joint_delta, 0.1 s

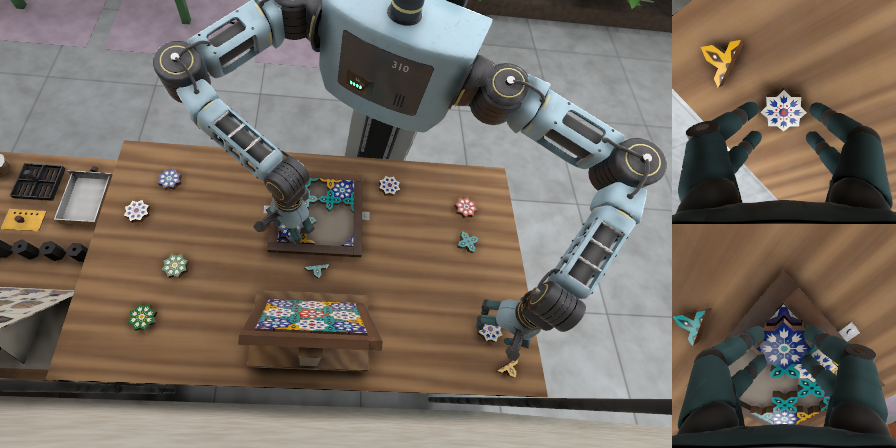R joints 83 31 -97 107 -99 82 8, 411 -61 47, 0 0 -100, -35 -94 0, 39, tips 19 -27 131, 19 28 131, -19 28 131, -19 -27 131. L joints 72 88 -85 99 -93 77 -80, 406 478 47, 0 0 -100, -3 -100 0, 52, tips 19 34 130, 19 -34 131, -19 -34 131, -19 34 131. Torso joints 680. Base. Camera 733 147 897, -41 -12 -91, -44 89 8

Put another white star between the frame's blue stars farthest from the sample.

R497500497499497497495485t500510498i500483495m500484495r500517495 L480490487490493469502501t500500500i500500500m500501500r500500500 B500500500
